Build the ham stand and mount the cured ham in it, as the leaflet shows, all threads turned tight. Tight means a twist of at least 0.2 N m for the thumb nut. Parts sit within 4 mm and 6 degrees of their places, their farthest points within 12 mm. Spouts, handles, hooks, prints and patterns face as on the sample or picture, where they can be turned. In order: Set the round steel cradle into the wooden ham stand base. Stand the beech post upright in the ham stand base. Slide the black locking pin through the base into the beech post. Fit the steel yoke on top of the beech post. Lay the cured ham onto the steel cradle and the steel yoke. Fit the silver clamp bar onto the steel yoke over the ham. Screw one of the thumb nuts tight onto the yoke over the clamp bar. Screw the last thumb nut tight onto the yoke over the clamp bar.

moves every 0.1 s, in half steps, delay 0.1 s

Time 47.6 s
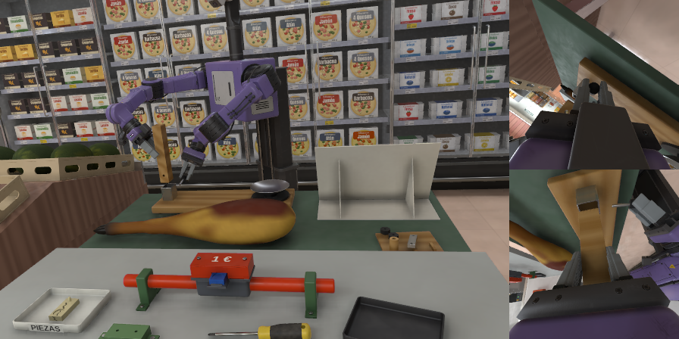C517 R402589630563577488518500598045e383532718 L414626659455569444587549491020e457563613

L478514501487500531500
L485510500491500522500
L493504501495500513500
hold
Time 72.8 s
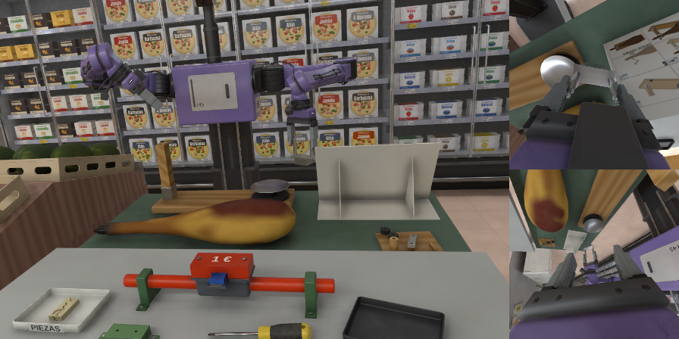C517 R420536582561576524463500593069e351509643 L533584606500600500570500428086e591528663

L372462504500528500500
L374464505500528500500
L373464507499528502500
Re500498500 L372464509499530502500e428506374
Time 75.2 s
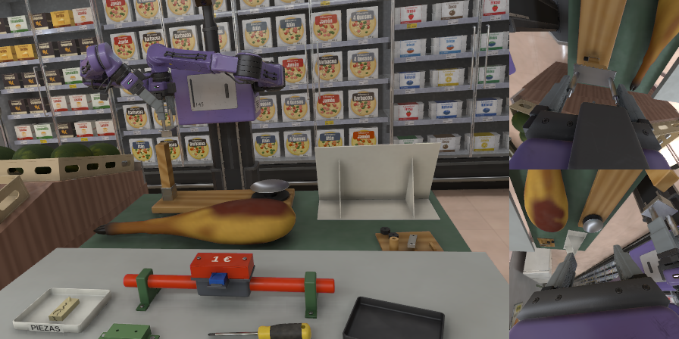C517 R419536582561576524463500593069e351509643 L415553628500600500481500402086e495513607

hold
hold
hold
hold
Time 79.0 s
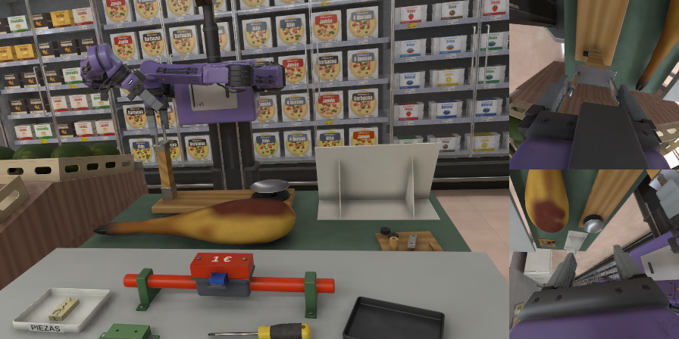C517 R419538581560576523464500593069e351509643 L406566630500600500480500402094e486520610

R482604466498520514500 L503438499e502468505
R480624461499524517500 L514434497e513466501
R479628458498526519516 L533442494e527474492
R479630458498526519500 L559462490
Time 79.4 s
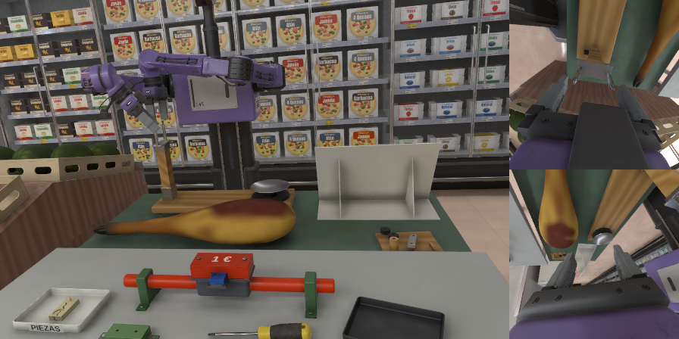C517 R416556575556581516476498597069e349514642 L407556630500600499480499402094e487515610

R479630458496526520500 L573482486
R479630458496528520500 L559496488
R478628460496528520500
R475630461498526519500
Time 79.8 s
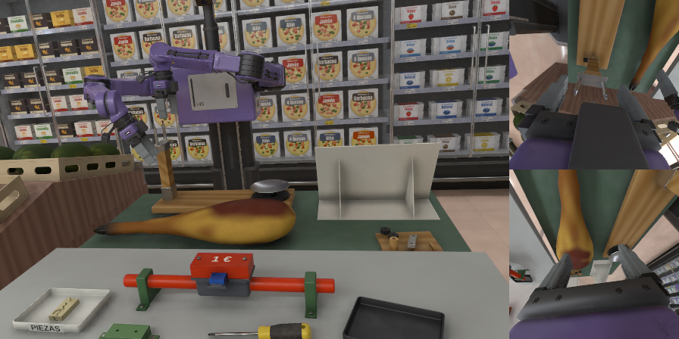C517 R412583567546589505495497600085e351523640 L418552628499600499480499402094e497513606

R473630460498526519500
R473630460498526519500
R478622460497526518500
R485600470497520516500
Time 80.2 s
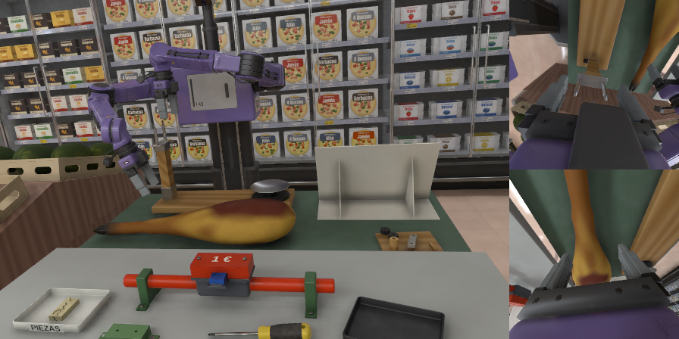C517 R407606560536593498511498599085e356531635 L417552628500600499480500402094e497513606

R488570477497516512500
R492538488
hold
hold
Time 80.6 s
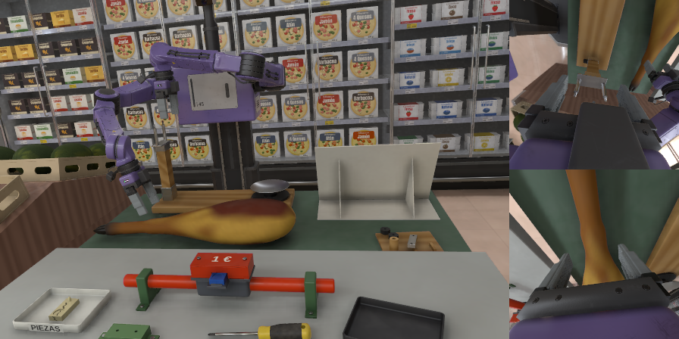C517 R406615557531595495518500598085e360535633 L418552628500600499480500402094e497513606

hold
hold
hold
hold
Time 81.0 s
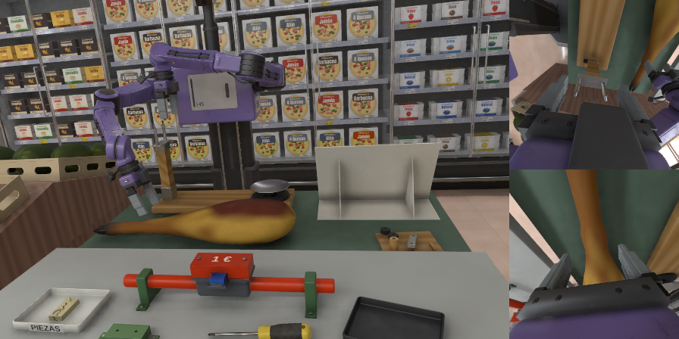C517 R406615557531595494518500598085e360535633 L418552628500600500480500402094e497513606

R502506501
R506516501
R512530498
R516542498500502500500
R519552497
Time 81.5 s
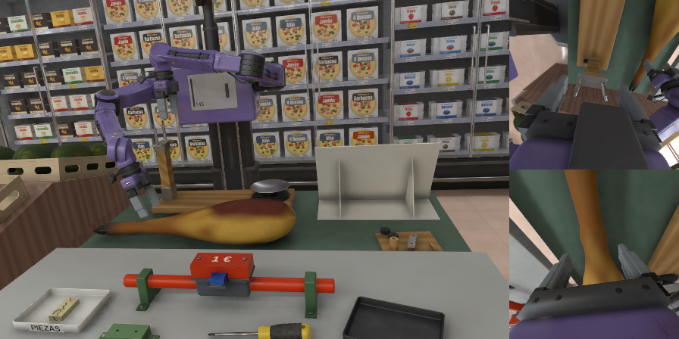C517 R407619557531595494518500598085e362538632 L418552628500600499480500402094e497513606

R520556498
R519554497
R517550496
R514544497
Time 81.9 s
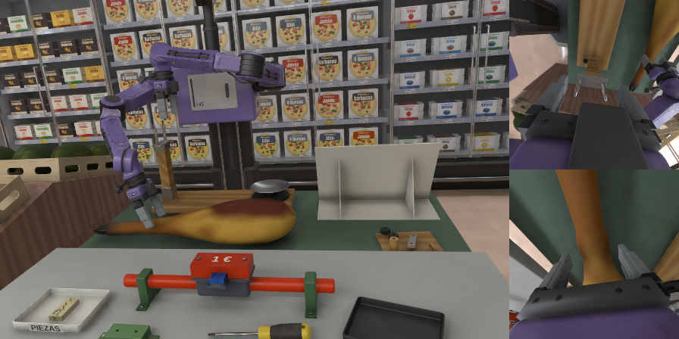C517 R410627556531595494518500598085e365542631 L418552628500600499480500402094e497513606

R512536498
R507526499
R506516501
R503508499
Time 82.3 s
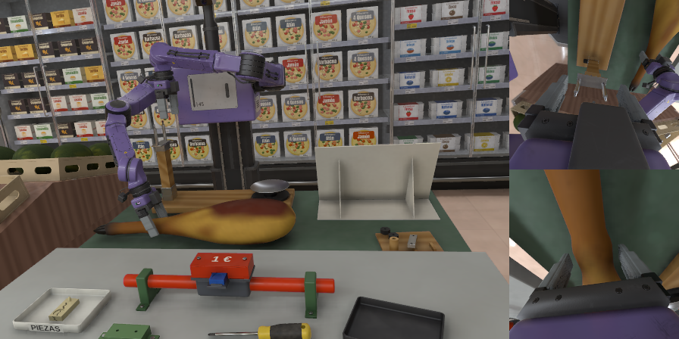C517 R413635556531595494519500598085e370547630 L418552628500600499480500402094e497513606

hold
hold
R500500500500500500460
R500500500500500500460
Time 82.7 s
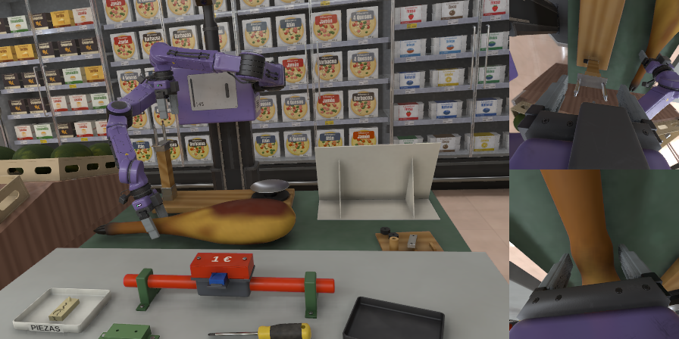C517 R413636556531595494519500598085e370547630 L418552628500600500480500402094e497513606

R500500500500500500460
R500498500500500500460
R500500500500500500490
R500500500500500500490
R500500500500500500490
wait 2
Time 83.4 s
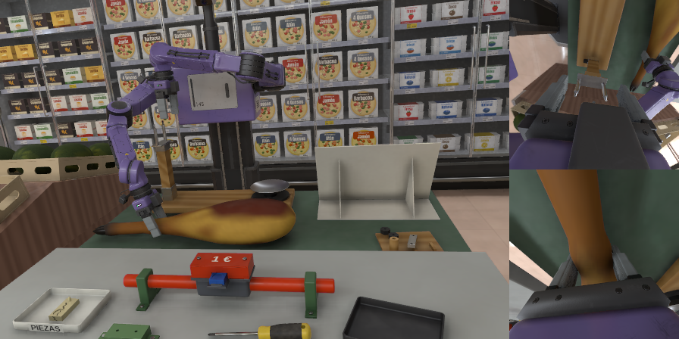C517 R413636556531595494519500598061e370547630 L418552628500600500480500402094e497513606

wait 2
R494498504
R488494508500502500500
R475490513500504500500
R459484520500504500500
R449480524500506500500
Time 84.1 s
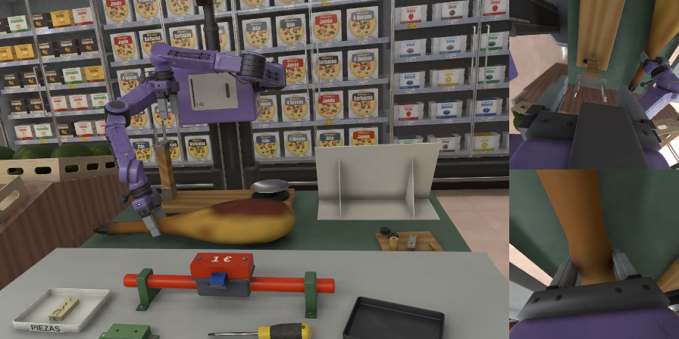C517 R412636557531595494520500598061e368547631 L418552627500600500480500402094e497513606

R441480527500506500500
R440482529499508502500
R442486530499510502500
R445488531499510502500
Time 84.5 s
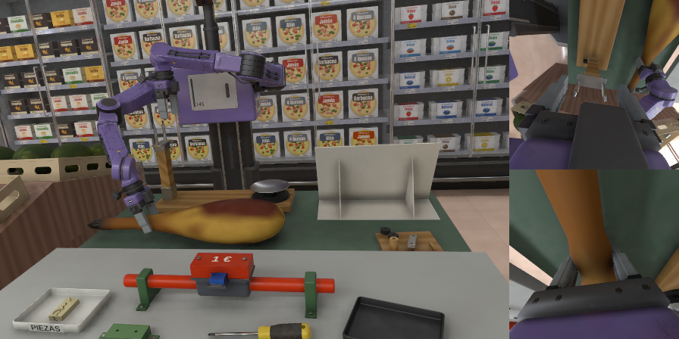C517 R403634562530595492524500597061e357544636 L418552628500600500480500402094e497513606

R445490531500512500500
R445492531500512500500 L498500504
R443492532500512500500
R443492532500512500500
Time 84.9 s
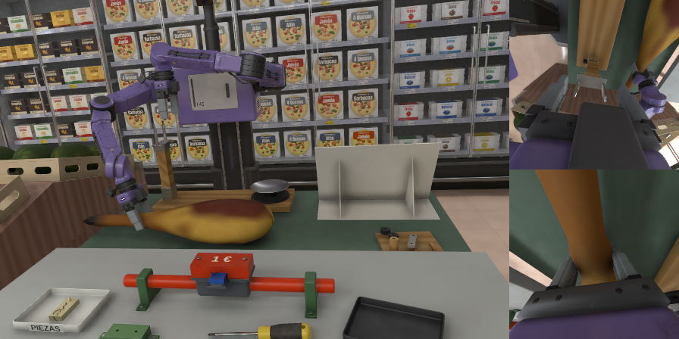C517 R395634568530595491529500596060e350542642 L418552628500600500480500402094e497513606

R444492530500512500500
R445490531501514503500
R445492531500514500500
R445494533500514500500
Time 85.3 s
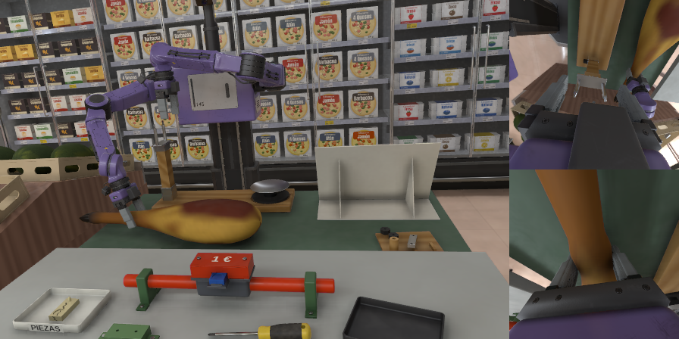C517 R389634572529595489533500594060e345541646 L418552628500600500480500402094e497513606

R443496532500514500500
R448500530500514500500e469502541
R451506529500514500500e474502537
R460508522500514500500e480506531
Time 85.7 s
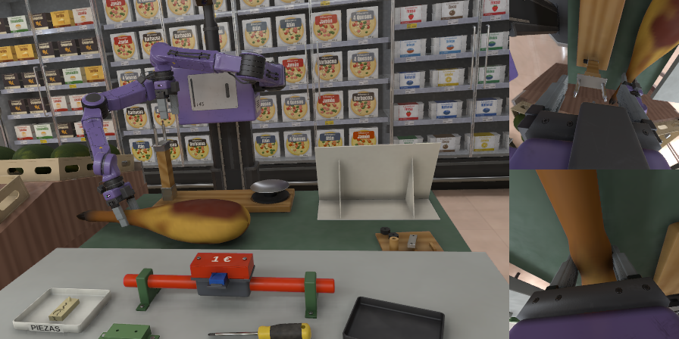C517 R381634578529595488538500592060e340540652 L418552628500600500480500402094e497513606

R467504516e485498520
R476502510
R481502505
hold
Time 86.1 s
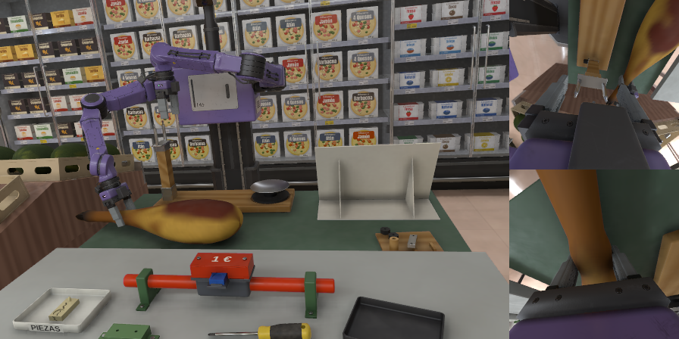C517 R377635581529595487542500591060e337541656 L418552628500600499480499402094e497513606

hold
hold
hold
hold
hold
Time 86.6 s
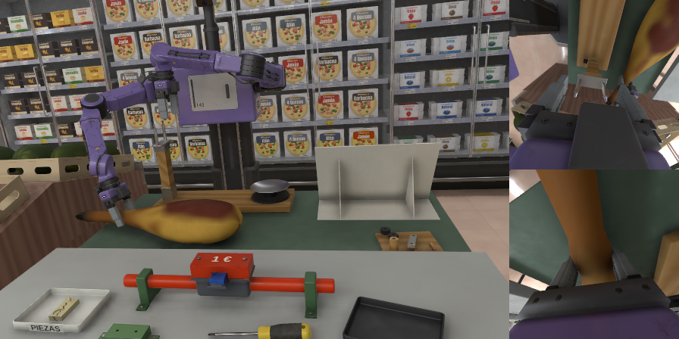C517 R377635581529595487541500591060e337541656 L418552628500600500480500402094e497513606

L505506483495500502500
L515514461486500503500
L529526427473500506500
L541534402465500507500
L555540391457500508500
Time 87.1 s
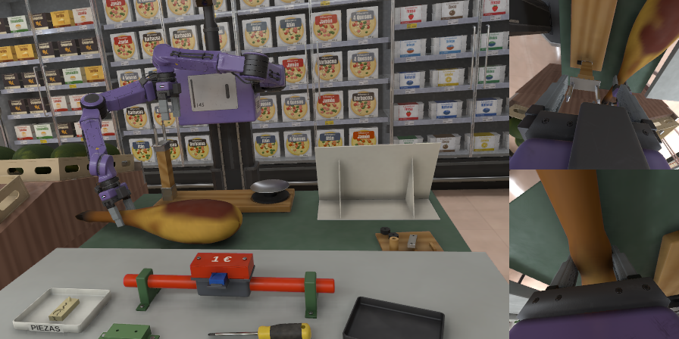C517 R377635581529595487541500591060e337541656 L421555620497599489480489403094e505513605

L564544390455502509500
L571546400455504509500
L579548407455506509500
L584550416455506509500
